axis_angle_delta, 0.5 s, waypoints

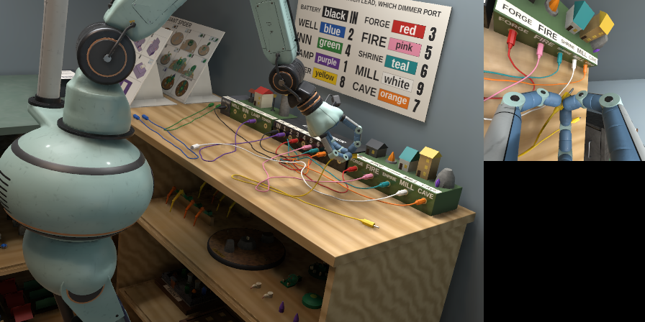R 534 -234 110, 56 -47 -68, -28 -88 38, 7, tips 0 -14 133, 6 3 130, -11 9 134. Base. Camera -437 -1158 539, 54 77 -34, 84 -54 11

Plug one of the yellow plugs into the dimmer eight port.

position: 1.9 8.4 -0.9; rotation: 0.37 -0.25 0.89 21.7; gripper: 0.0; thumb: 0.0 0.6 -0.4; index: -0.3 -0.1 -0.1; middle: 0.7 -0.6 -0.6
base: -0.1 0.0 0.0
